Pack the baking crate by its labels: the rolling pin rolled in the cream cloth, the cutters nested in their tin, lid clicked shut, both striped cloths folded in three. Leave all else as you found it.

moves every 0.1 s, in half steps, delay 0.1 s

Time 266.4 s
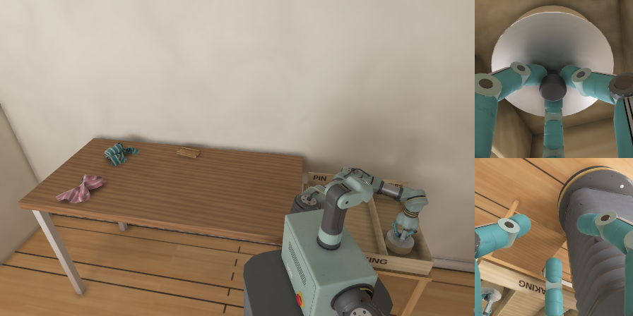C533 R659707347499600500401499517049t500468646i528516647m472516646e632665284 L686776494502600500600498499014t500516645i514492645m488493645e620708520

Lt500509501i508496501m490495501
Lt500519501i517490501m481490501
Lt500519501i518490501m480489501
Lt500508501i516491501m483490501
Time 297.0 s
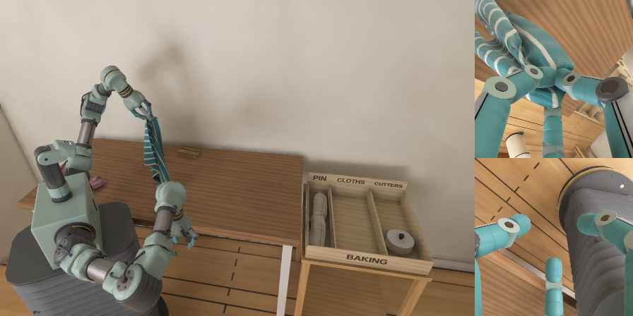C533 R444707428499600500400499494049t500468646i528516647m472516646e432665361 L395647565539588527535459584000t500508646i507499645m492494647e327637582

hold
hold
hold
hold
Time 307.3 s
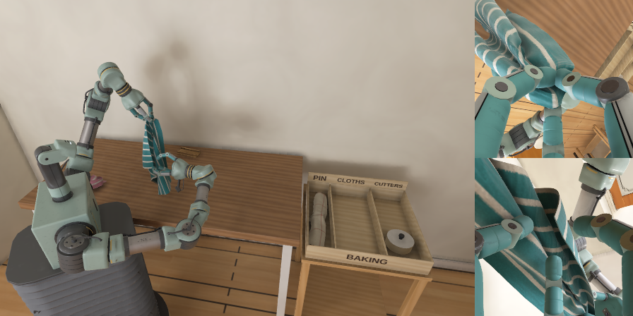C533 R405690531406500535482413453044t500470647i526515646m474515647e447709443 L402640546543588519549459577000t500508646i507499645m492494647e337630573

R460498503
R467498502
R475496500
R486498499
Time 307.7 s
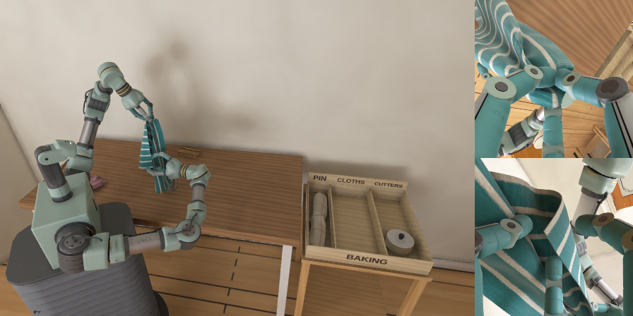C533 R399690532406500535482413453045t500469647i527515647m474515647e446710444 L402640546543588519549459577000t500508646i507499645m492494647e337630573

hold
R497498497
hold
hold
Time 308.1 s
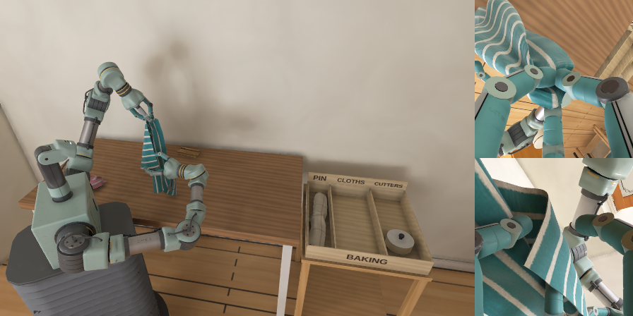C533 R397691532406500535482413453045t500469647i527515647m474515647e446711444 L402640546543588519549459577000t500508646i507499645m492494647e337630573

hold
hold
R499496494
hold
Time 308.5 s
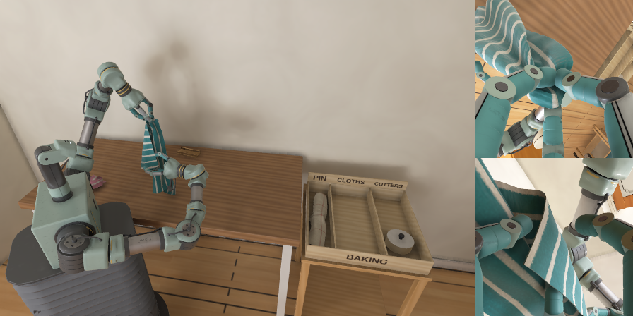C533 R397691532406500535482413453045t500469647i527515647m474515647e446711444 L402640546543588519549459577000t500508646i507499645m492494647e337630573

hold
R499498496
R499498496
hold
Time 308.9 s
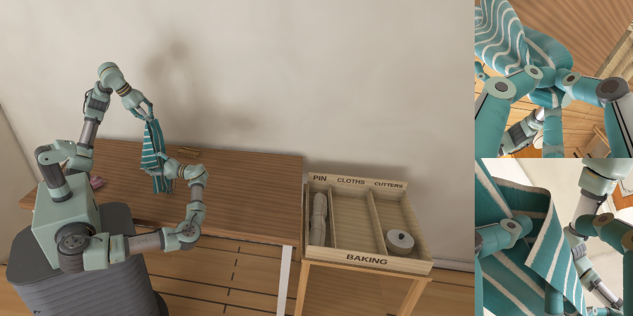C533 R397690532406500535482413453045t500469647i527515647m474515647e446711444 L402640546543588519549459577000t500508646i507499645m492494647e337630573

hold
hold
hold
hold
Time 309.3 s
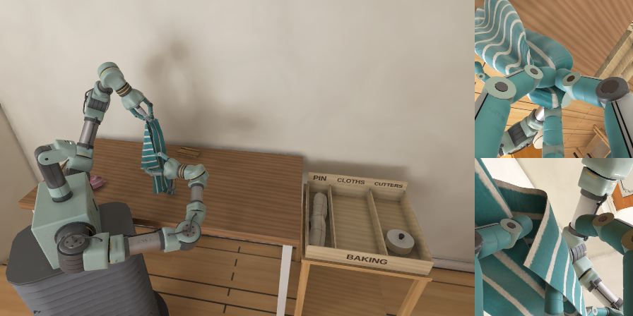C533 R397690532406500535482413453045t500469647i527515647m474515647e446711444 L402640546543588519549459577000t500508646i507499645m492494647e337630573

hold
hold
hold
hold
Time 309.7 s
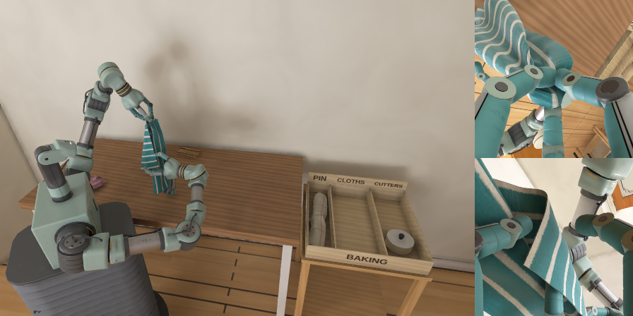C533 R397690532406500535482413453045t500469647i527515647m474515647e446711444 L402640546543588519549459577000t500508646i507499645m492494647e337630573

hold
hold
hold
hold
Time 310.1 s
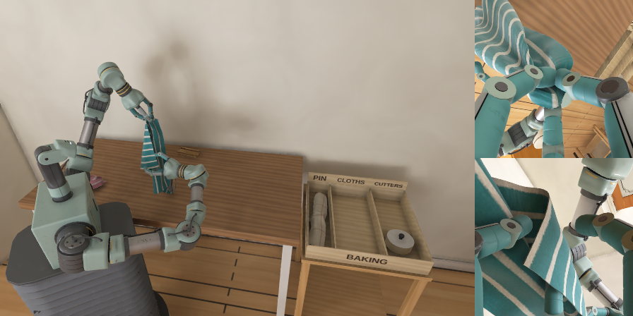C533 R397690532406500535482413453045t500469647i527515647m474515647e446711444 L402640546543588519549459577000t500508646i507499645m492494647e337630573

Rt500506500i495497500m505497500
hold
Rt500506500i495497500m505497500
Rt500506500i495497500m505497500
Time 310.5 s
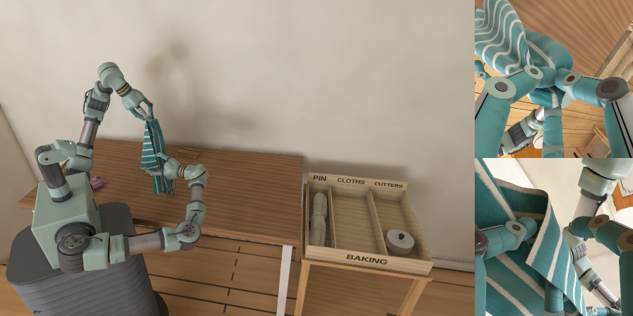C533 R397690532406500535482413453036t500474647i523513647m477513647e446711444 L402640546543588519549459577000t500508646i507499645m492494647e337630573

Rt500506500i495497500m505497500
Rt500506500i495497500m505497500
Rt500506500i495497500m505497500
Rt500506500i495497500m505497500
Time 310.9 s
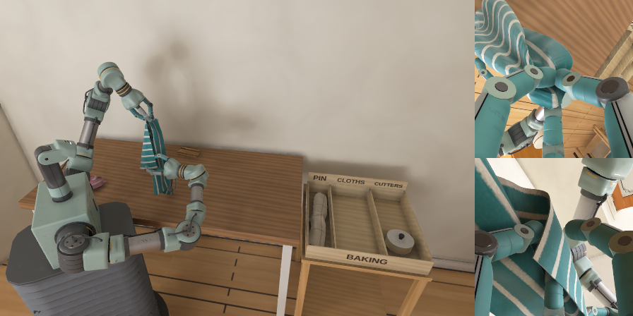C533 R397690532406500535482413453024t500481647i518510647m482510647e446711444 L402640546543588519549459577000t500508646i507499645m492494647e337630573

Rt500506500i495497500m506497500
Rt500506500i495497500m506497500
Rt500506499i495497499m506497499
Rt500506499i495497499m506497499
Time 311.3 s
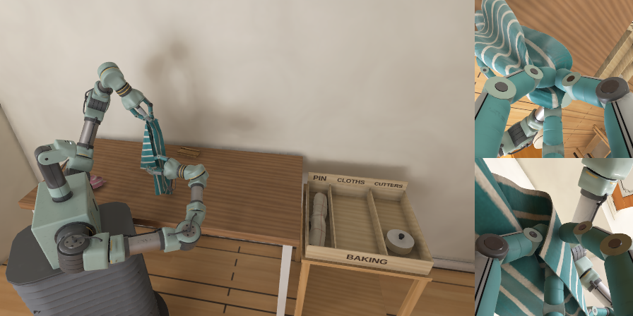C533 R397690532406500535482413453008t500489647i511506647m489506647e446711444 L402640546543588519549459577000t500508646i507499645m492494647e337630573

Rt500505500i495497500m505497500
Rt500505500m505497500
Rt500506499i494497499m506496499
Rt500507499i497498498m508496498
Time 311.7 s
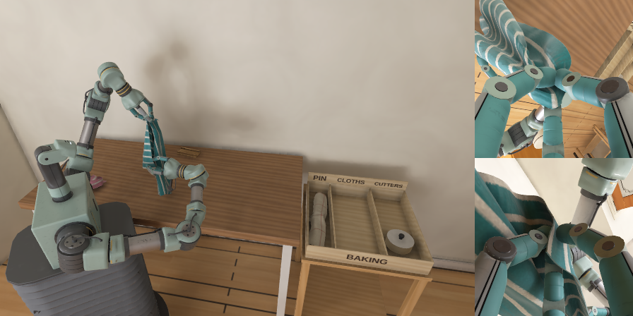C533 R397690532406500535482413453002t500493648i509506649m492504649e446711444 L402640546543588519549459577000t500508646i507499645m492494647e337630573

Rt500509495i488493493m511494493
Rt500515492i480488488m519490488
Rt500519488i475484483m524487482
hold
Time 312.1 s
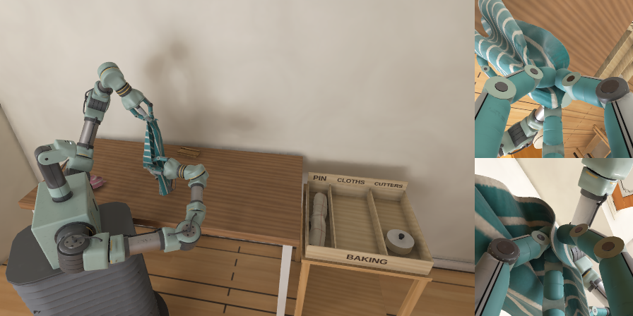C533 R397690532406500535482413453000t500495648i509506648m494503649e446711444 L402640546543588519549459577000t500508646i507499645m492494647e337630573

hold
hold
hold
hold
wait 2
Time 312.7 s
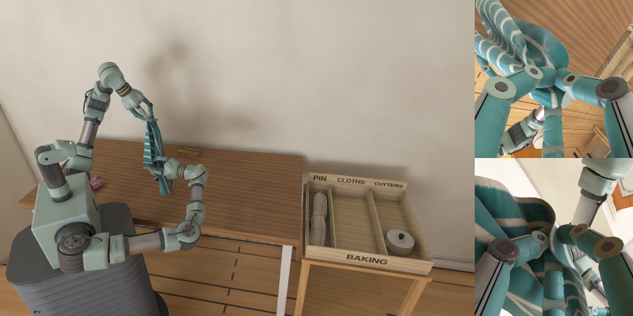C533 R397690532406500535482413453000t500495648i509506648m494503648e446711444 L402640546543588519549459577000t500508646i507499645m492494647e337630573

hold
hold
hold
hold
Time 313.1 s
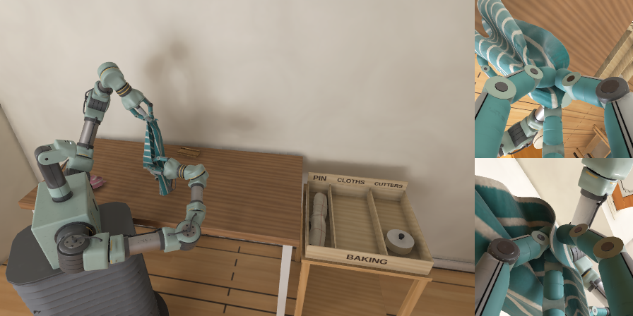C533 R397690532406500535482413453000t500495648i509506648m494503648e446711444 L402640546543588519549459577000t500508646i507499645m492494647e337630573

hold
hold
R495492497497504497500 L497498503
R492486498495510495500 L495498513
R488478499492516490500 L492498525
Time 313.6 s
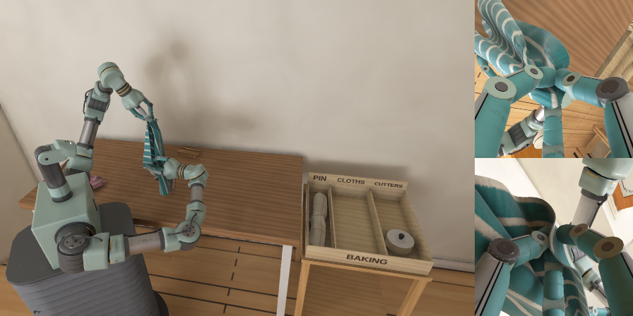C533 R397690532407501536481413454000t500495648i509506648m494503648e446710444 L402640546543588519549459577000t500508646i507499645m492494647e337630573

R485472501490520489500e515458471 L491496531
R484470500489522487500 L490496535
R484468500487524487500 L490496535
R484468500487524487500 L489496537
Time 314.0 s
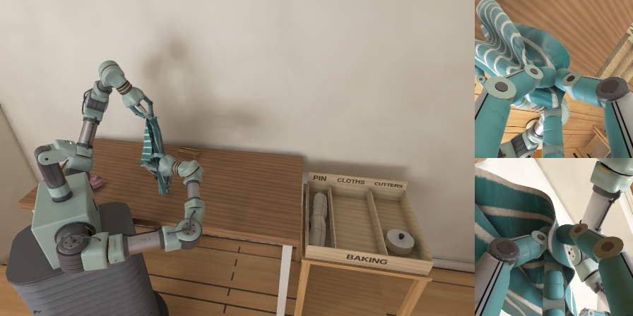C533 R395686533412509546471412462000t500495648i509506648m494503648e449704439 L400640552543588519549459577000t500508646i507499645m492494647e334631575

R484468500489524487500 L490498535
R484470500489524487500 L489498537
R484470500489524487500 L490498535
R482470500487524487500 L490496535
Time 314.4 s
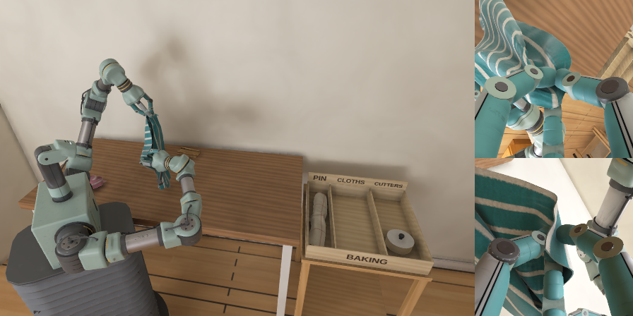C533 R392682533420520557460412473000t500495648i509506648m494503648e451693435 L399640558543588519549459577000t500508646i507499645m492494647e330633577

R482468500488524489500 L490496535
R484468500489524487500 L488498534
R484470500489524487500 L488498532
R484468500487524487500 L488500532498498500500
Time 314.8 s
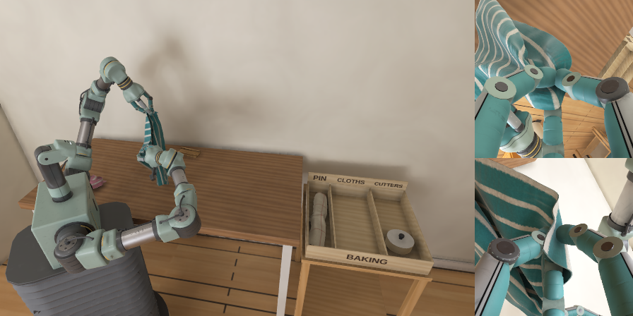C533 R390677534431529566450414486000t500495648i509506648m494503648e450679431 L397640565543588519549459577000t500508646i507499645m492494647e327634579

R484468500487524487500 L489500530496498499500
R482468500487524487500 L487504528492496500500
R483470502489524487500 L488504526489496502500
R481470502489524487500 L488506524487496501500
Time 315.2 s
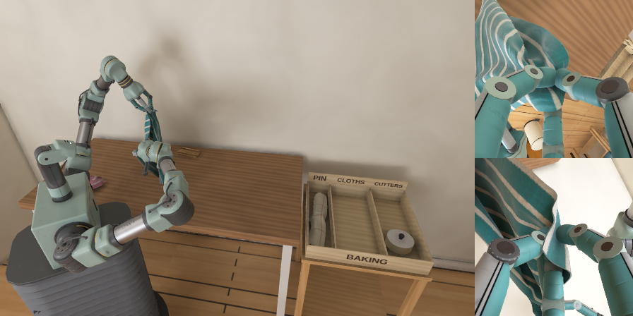C533 R387673535443540572443418500000t500495648i509506648m494503648e446661428 L395641571543589517548462579000t500508646i507499645m492494647e324636581

R483468502489524487500 L488506524487494501500
R481468502487524487500 L486508523487494501500
R481468502487524487500 L487508522487494501500
R481470502487524487500 L487508520485496501500
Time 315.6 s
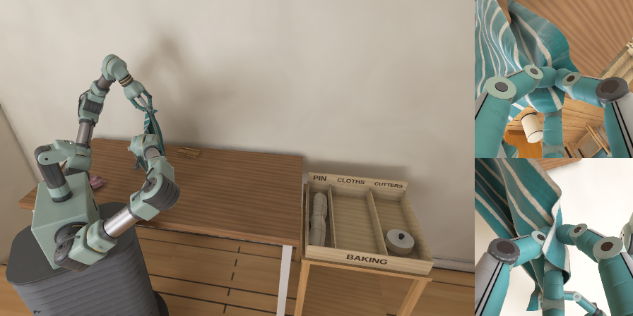C533 R385669536455547576439422512000t500495648i509506648m494503648e436643426 L394642575542590512546467583000t500507646i507499645m492494647e322639583

R483468502489524487500 L487508522485496501500
R483470502489524487500 L487506522485496501500
R481470502489524487500 L487506522487494501500
R481468502489524487500 L487506522485494501500
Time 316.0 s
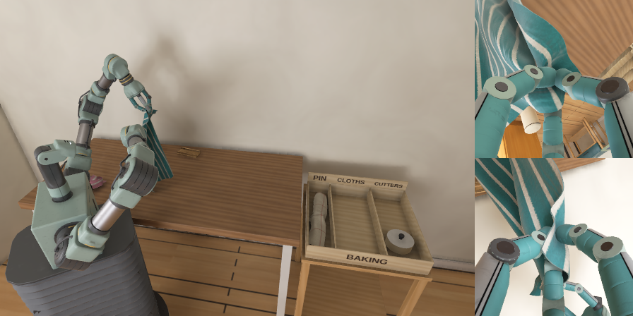C533 R383664537471557577435429528000t500495648i509506648m494503648e423628425 L391644579541591505544476587000t500507646i507499645m492494647e321641586

R481468502487524487500 L485508519487494501500
R483468502487524487500 L487508522485494501500
R483470502487524487500 L487508522487494501500
R481470502489524487500m524487483 L487508522485494501500
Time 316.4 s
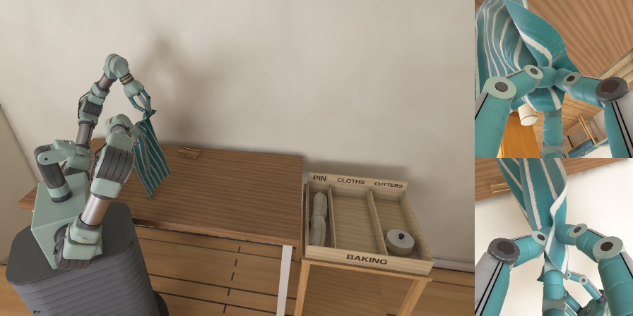C533 R380660538485564576435436541000t500495648i509505648m494503648e408617426 L389646582540591500541482589000t500507646i507499645m492494647e319644587

R481470502489524487500 L487508520487496501500
R481470502489524487500 L487508520485496501500
R481470504488524489500 L487508522485496501500
R483470504488524489500 L487508522485494501500
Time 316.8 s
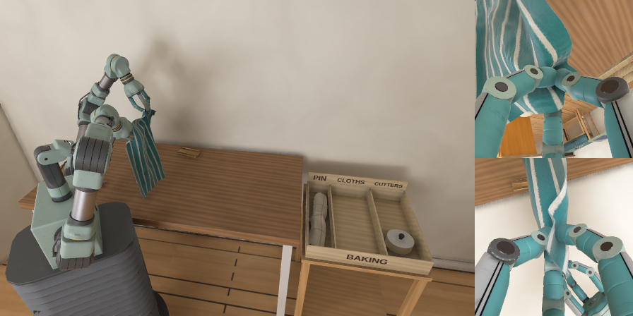C533 R378655539500569572437444554000t500495648i509505648m494503648e394610428 L387648586540591493539490592000t500507646i507499645m492494647e317646589

R483470504488524489500 L487508522487494501500
R485476501490520489500 L490506516489496502500
R488480499494514492500 L491504510
R495488497497508495500 L495500503496498501500
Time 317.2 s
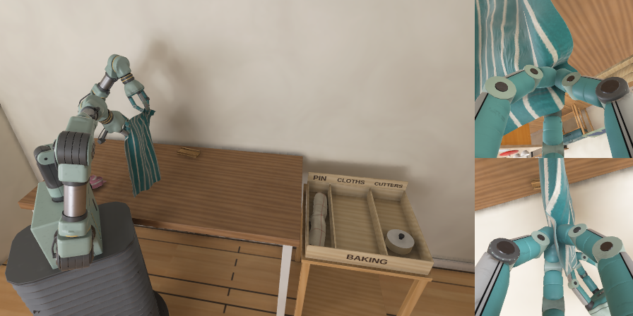C533 R375650540516574565443453567000t500495648i508505648m493503649e381607431 L385650591540591486536499593000t500507646i507499645m492494647e316648590

hold
hold
R499498498
hold
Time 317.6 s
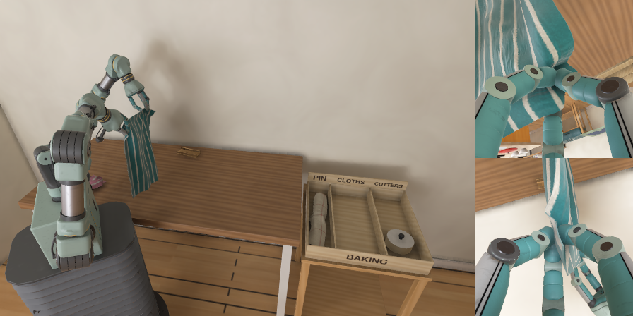C533 R375650540518574564444454569000t500495648i508505648m493503649e378607432 L385650591540591485535500594000t500507646i507499645m492494647e316649590

hold
hold
hold
hold
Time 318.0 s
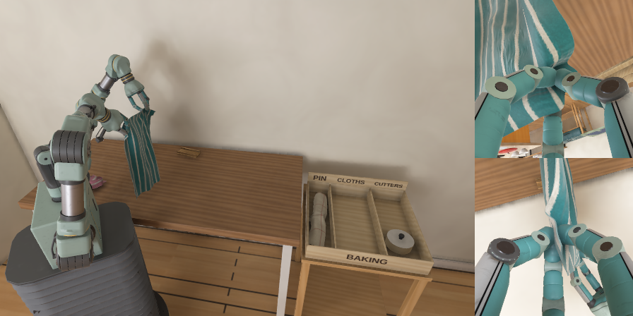C533 R375650540518574564444454569000t500495648i508505648m493503649e378607432 L385650591540591485535500594000t500507646i507499645m492494647e316649590

hold
hold
hold
hold
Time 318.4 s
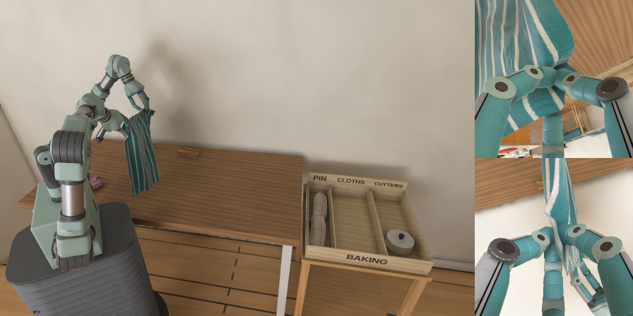C533 R375650540518574564443454569000t500495648i508505648m493503649e378607432 L385650591540591485535500594000t500507646i507499645m492494647e316649590

hold
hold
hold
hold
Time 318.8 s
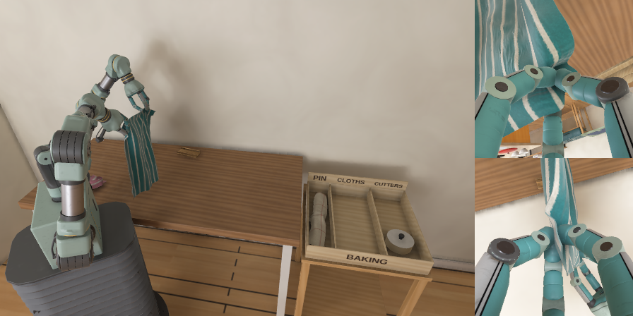C533 R375650540518574564443454569000t500495648i508505648m493503649e378607432 L385650591540591485535500594000t500507646i507499645m492494647e316649590

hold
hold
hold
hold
